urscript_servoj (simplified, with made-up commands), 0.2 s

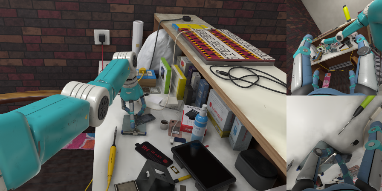R joints 64 31 27 28 -14 -92 78, 586 -551 20, -4 -21 -98, -19 -96 22, 12, tips 0 -12 123, 96 0 108, 0 13 123, -96 0 108. L joints 37 45 -15 137 -82 46 -86, 339 61 326, 8 -99 -7, -95 -10 31, 126, tips 0 73 123, 73 0 123, 0 -73 123, -73 0 123. Torso joints 363. Camera -131 -443 528, 85 -16 -51, -14 -99 7
right: servoj([1.1133, 0.5341, 0.4712, 0.4863, -0.2372, -1.6042, 1.3573])
right: rq_move(232)
right: set_thumb([0.000, -0.012, 0.123])
right: set_index([0.096, 0.000, 0.108])
right: set_middle([0.000, 0.013, 0.123])
right: set_ring([-0.096, 0.000, 0.108])
left: servoj([0.6494, 0.7922, -0.2571, 2.3857, -1.4300, 0.8027, -1.4929])
left: rq_move(0)
left: set_thumb([0.000, 0.073, 0.123])
left: set_index([0.073, 0.000, 0.123])
left: set_middle([0.000, -0.073, 0.123])
left: set_ring([-0.073, 0.000, 0.123])
set_torso([0.363])

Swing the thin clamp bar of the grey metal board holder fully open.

right: servoj([1.1223, 0.5375, 0.4696, 0.4615, -0.2390, -1.5893, 1.3615])
right: rq_move(249)
right: set_thumb([0.000, -0.008, 0.123])
right: set_middle([0.000, 0.009, 0.123])
